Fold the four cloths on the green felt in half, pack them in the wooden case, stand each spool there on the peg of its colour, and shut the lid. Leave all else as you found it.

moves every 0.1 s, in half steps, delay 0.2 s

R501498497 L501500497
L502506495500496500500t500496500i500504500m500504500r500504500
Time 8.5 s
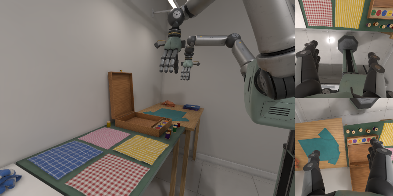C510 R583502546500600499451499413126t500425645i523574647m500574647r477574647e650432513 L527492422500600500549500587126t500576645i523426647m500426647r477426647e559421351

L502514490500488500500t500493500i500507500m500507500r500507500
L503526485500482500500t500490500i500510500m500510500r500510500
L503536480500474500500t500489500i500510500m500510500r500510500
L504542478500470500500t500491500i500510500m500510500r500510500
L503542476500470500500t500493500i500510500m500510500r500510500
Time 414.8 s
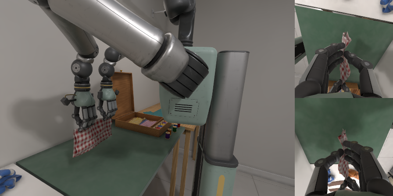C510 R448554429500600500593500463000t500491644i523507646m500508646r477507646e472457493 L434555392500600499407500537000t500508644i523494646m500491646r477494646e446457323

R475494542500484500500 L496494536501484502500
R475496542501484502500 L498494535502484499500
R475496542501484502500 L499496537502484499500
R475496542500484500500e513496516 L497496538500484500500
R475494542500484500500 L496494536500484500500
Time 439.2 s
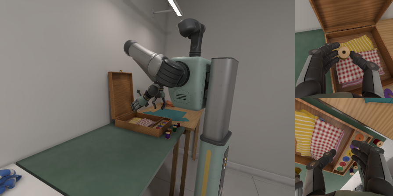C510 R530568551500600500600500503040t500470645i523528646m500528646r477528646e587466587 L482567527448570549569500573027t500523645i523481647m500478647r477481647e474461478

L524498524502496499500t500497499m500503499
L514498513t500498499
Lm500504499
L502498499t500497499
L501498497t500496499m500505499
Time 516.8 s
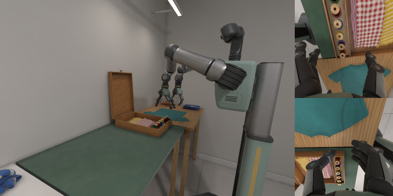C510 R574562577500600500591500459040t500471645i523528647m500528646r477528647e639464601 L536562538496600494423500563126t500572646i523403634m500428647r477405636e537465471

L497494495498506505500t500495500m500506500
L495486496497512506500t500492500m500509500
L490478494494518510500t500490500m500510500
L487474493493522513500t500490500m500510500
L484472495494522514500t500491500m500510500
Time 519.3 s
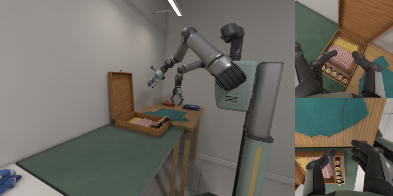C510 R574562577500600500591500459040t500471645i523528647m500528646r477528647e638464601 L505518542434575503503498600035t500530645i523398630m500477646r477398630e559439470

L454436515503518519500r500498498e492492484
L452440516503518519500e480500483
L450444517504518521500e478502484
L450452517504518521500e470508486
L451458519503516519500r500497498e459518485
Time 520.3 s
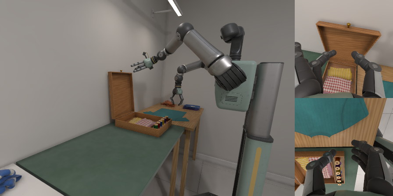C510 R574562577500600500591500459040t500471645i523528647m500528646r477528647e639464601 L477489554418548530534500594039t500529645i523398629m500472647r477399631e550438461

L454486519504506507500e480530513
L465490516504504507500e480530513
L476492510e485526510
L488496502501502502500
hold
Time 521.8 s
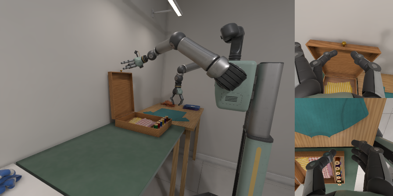C510 R574562577500600500591500459040t500471645i523528647m500528646r477528647e639464601 L459485563417541537541500591034t500527645i523397629m500475646r477397629e542449465

L482506505t500501501i500497497r500497497e490530516
L481506503i500498498r500495496e488534515
L479508504502500499500i500498498m500498500
L480508506t500501500i500498498r500496496
L480508506i500497498r500499499
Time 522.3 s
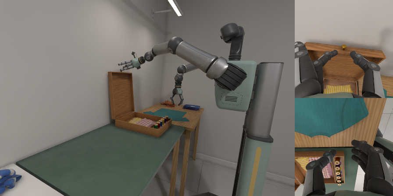C510 R574562577500600500591500459040t500471645i523528647m500528646r477528647e639464601 L453488566417541537541500591032t500526645i523402633m500476647r477400631e540455468

L483510507i500497498r500499499
L482508505i500496497
L481510503i500496496e499538523
L486510503
L487508500
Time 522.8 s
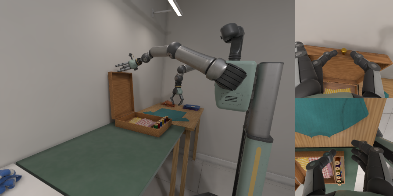C510 R574562577500600500591500459040t500471645i523528647m500528646r477528647e639464601 L447490568417541537541500591033t500526645i523400632m500475647r477397629e541461473

L491504500
L496502497
L500500496
hold
hold
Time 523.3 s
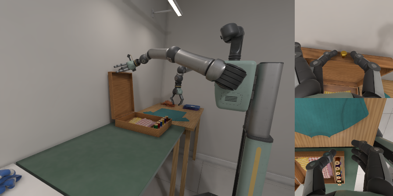C510 R574562577500600500591500459040t500471645i523528647m500528646r477528647e639464601 L444492570417541537541500591033t500526645i523397629m500475647r477397629e541466477

hold
hold
hold
L504498491
hold
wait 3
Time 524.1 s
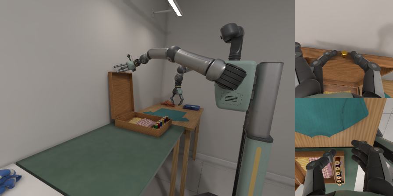C510 R574562577500600500591500459040t500471645i523528647m500528646r477528647e639464601 L444492569417541537541500591033t500526645i523397629m500475647r477397629e540466476

Lt500496500m500503500
Lt500493500m500507500
Lt500490500m500510500
Lt500498499m500504499
Lt500489496i500503503m500516494r500504503
Lt500498500i500500501m500502500r500501500
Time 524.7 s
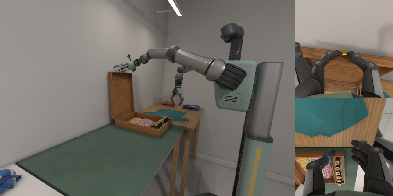C510 R574562577500600500591500459040t500471645i523528647m500528646r477528647e639464601 L444492569417541537541500591020t500520645i523397629m500482647r477397629e540466476

Lt500501501m500498501r500499499
Lt500492497i500502502m500512495r500501501
Lt500482492i500504504m500527486r500503503
Lt500476488i500506505m500534480r500506505
Li500508506r500506505
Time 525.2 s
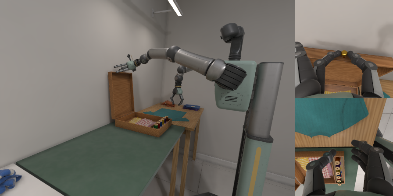C510 R574562577500600500591500459040t500471645i523528647m500528646r477528647e639464601 L444492569417541537541500591013t500518644i523400631m500487645r477399630e540466476

Lt500477489r500506505
Lt500479490i500507505m500529484r500506505
Lt500483493i500507504m500524488r500507505
Lt500480491i500507504m500528485
Lt500478489i500506503m500531482r500507505
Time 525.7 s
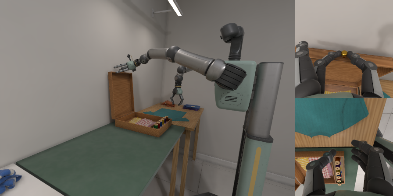C510 R574562577500600500591500459040t500471645i523528647m500528646r477528647e639464601 L444493569417541537541500591011t500517644i523409639m500487645r477404635e541466476

Lt500476489i500506503m500533481
Li500506503
Li500506503m500532481
hold
hold
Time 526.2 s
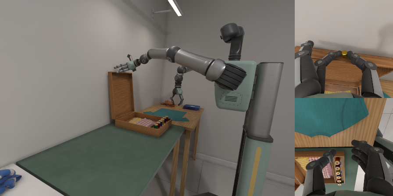C510 R574562577500600500591500459040t500471645i523528647m500528646r477528647e639464601 L444493569417541537540500592011t500517644i523419644m500488645r477405636e541466477

Lt500484497i500486492m500512497r500490491
Lm500512496r500487489
Li500486491r500487488
Li500486490m500515494r500496496
Lt500486496i500488491r500501501
Lt500486496m500516495r500503503
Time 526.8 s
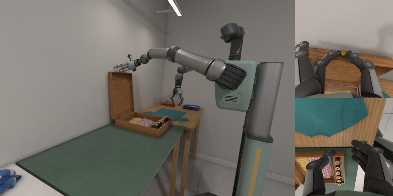C510 R574562577500600500591500459040t500471645i523528647m500528646r477528647e639464601 L445492570417541537541500591012t500515646i523408638m500485647r477395626e541466476

Lt500485496m500515495r500503503
L498500492i500498498
hold
hold
L503500487
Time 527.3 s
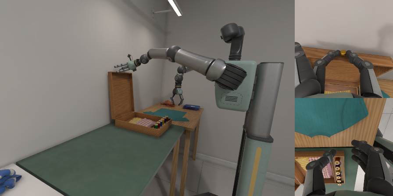C510 R574562577500600500591500459040t500471645i523528647m500528646r477528647e639464601 L445492570417541538541500591012t500514647i523397629m500484648r477397629e541466476

L510498484
L521496480499498498500
L530494475498498496500
L535494473498500496500e488482472
L539494471498500496500
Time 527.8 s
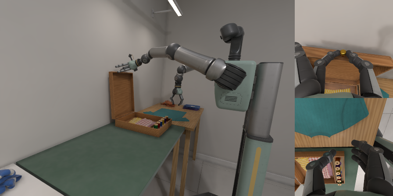C510 R574562577500600500591500459040t500471645i523528647m500528646r477528647e638464601 L448492568417542537541500591012t500513647i523397629m500483648r477397629e539463473

L540496473
L540498473498498496500
L540498473497500495500
L540498473
L540500473498498496500
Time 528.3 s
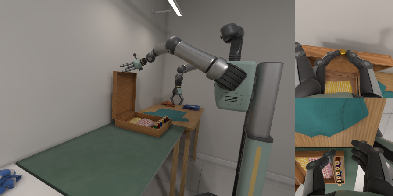C510 R574562577500600500591500460040t500471645i523528647m500528646r477528647e639464601 L459491563418545537541500591012t500513647i523397629m500483648r477397629e537456465

L540502473498498496500
L540502473498500496500
L540502473498500496500
L538504474497500495500
L538506474
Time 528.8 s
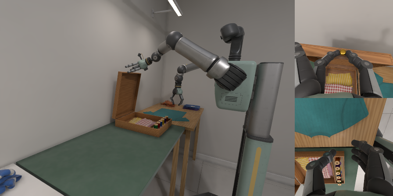C510 R574562577500600500591500459040t500471645i523528647m500528646r477528647e639464601 L470492557420548536541500591012t500513647i523397629m500483648r477397629e536450458

L538506474498498496500
L538506474498498496500
L538508474498500496500
L538508474498500496500
L533508476498498496500e509486495
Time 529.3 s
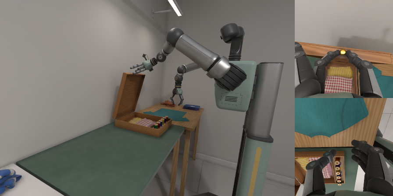C510 R574562577500600500591500459040t500471645i523528647m500528646r477528647e639464601 L481495552421551535541500591012t500513647i523397629m500483648r477397629e536447454

L527506479498498496500e516478496
L520506483e515480499
L515504485499500498500e511486499
Le507494501
hold
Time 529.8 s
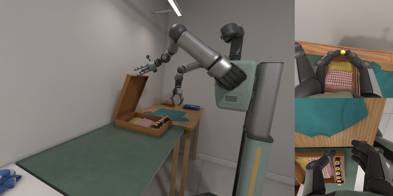C510 R574562577500600500591500459040t500471645i523528647m500528646r477528647e638464601 L489497547423553535541500591012t500513647i523397629m500483648r477397629e539442451

hold
hold
L506500490
L513504486499498498500
L520506483e509490500
L526510480498500496500e517482498
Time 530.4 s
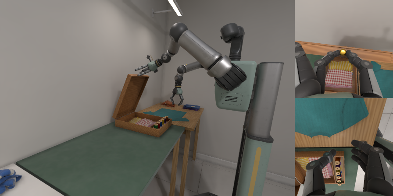C510 R574562577500600500591500459040t500471645i523528647m500528646r477528647e638464601 L490498547423554535541500591012t500513647i523397629m500483648r477397629e539441451

L531514477498500496500e514486497
L535516475498500496500e508490498
L535518475498500496500e513486500
L535518475498498496500e521482501
L536520474495498496500e517488502
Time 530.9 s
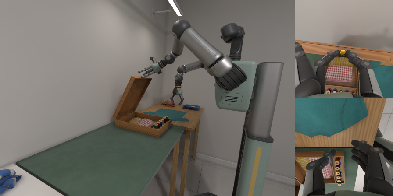C510 R574562577500600500591500459040t500471645i523528647m500528646r477528647e639464601 L497501543425556534541500591012t500513647i523397629m500483648r477397629e542438449

L535522475e508496503
L535522475498500496500e504498503
L535524475498500496500e513490504
L533524476498500496500e523484506
L533526476497498495500e518490509
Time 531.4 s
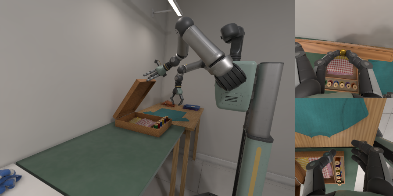C510 R574562577500600500591500459040t500471645i523528647m500528646r477528647e639464601 L507507538426559533541500591012t500513647i523397629m500483648r477397629e546434449

L531526477
L531528477498500496500
L531528477497500495500
L529528478
L529530478498500496500e517496516
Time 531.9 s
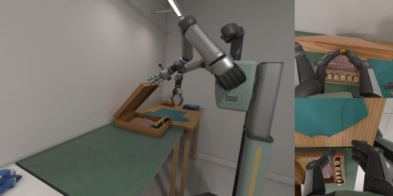C510 R574562577500600500591500459040t500471645i523528647m500528646r477528647e638464601 L516515533428562533541499591011t500513647i523397629m500484648r477397629e549432450

L529532478498500496500e529488517
L529532478496498497500e521496518
L527532479496498497500e510504520
L526532480497500495500
R500496496 L526532480
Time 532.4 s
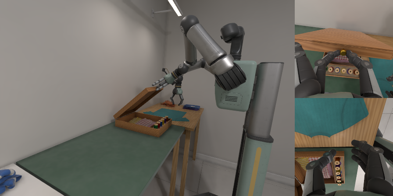C510 R574562577500600500591500459040t500471645i523528647m500528646r477528647e638464601 L524524529430565531541500591011t500513647i523397629m500484648r477397629e554431454

L526534480498500496500
L524536481498500496500
L520532483498498496500
L517526485498498496500i500498498
L513520486t500486495m500514495
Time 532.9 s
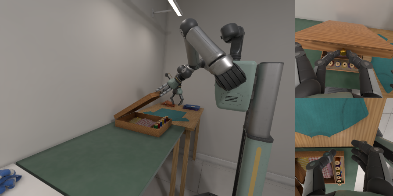C510 R574562577500600500591500459040t500471645i523528647m500528646r477528647e638464600 L531534526433567531541499591011t500513647i523397629m500484648r477397629e554433458

L510516488497500499500
Lt500485496m500513496
hold
hold
hold
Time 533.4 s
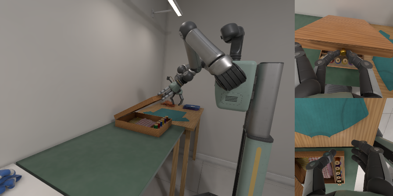C510 R574562577500600500591500459040t500471645i523528647m500528646r477528647e638464600 L534539524434569530541500591011t500513648i523397629m500484648r477397629e554435462

L503506492
L506514490499500498500
L510522488498500496500
L513526486
L515534485496498497500
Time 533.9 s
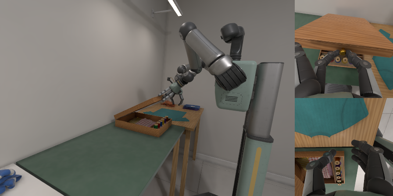C510 R574562577500600500591500459040t500471645i523528647m500528646r477528647e638464600 L536541523435569530541499591011t500512648i523397629m500483649r477397629e554436462

L517538485
L517540485498500496500
L517542485498500496500e503522528
L517542485498498496500e506522529
L515542485496498497500e501526529
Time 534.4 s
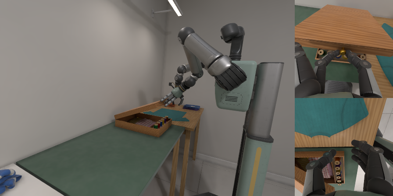C510 R574562577500600500591500459040t500471645i523528647m500528646r477528647e638464600 L541552521437572529541499591011t500512649i523397629m500483649r477397629e555442470

L515544485495500496500e499528525
L513542486498500496500
L513542486498500496500
L512542489498500496500t500486495m500512496
L511544490498500496500t500485495
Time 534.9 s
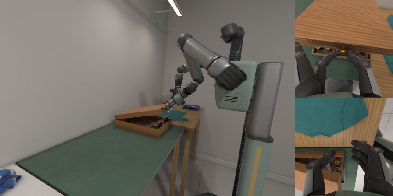C510 R574562577500600500591500459040t500471645i523528647m500528646r477528647e638464600 L544563519439574528541500591009t500511649i523397629m500485648r477397629e556447476

L511542490498500496500e483544520
L509542491498500496500t500485496e470554516
L507542492498498496500t500490497m500507498e476550515
L505538493m500507498r500499499e489536514
L504532495499500498500e497528513
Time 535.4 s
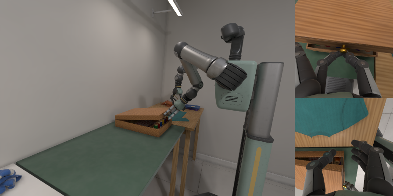C510 R574561576500600500591500459040t500471645i523528647m500528646r477528647e638464600 L547575517442577526541500591000t500504647i523397629m500490647r477397629e552458482

L503524496t500490496e489524506
L502518495499500498500t500490496e481524498
L502514495e481526498
L501512497e481524498
L501512497501500497500
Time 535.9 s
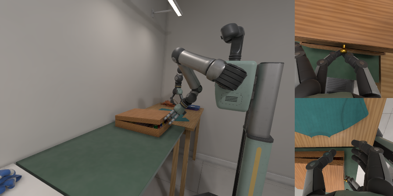C510 R574562577500600500591500459040t500471645i523528647m500528646r477528647e638464600 L548583517443578525541500591000t500503647i523397629m500489648r477396628e550467484

L501512497
L501512497
L500510496
L498510496
L498508496
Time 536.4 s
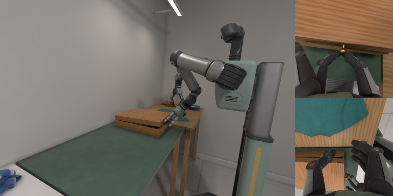C510 R574562577500600500591500459040t500471645i523528647m500528646r477528647e638464600 L548587517444579525541500591000t500502647i523397629m500489648r477396628e548472485

L498506496500500500500
L498504496
hold
hold
hold
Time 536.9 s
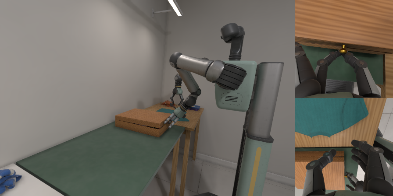C510 R574562577500600500591500459040t500471645i523528647m500528646r477528647e638464600 L548589517444579525541500591000t500502648i523397629m500489648r477396628e548474486

L498500496499500498500
L500502496
L500502496499500498500
L500504496499500498500
L500504496499500498500
L500504496499500498500
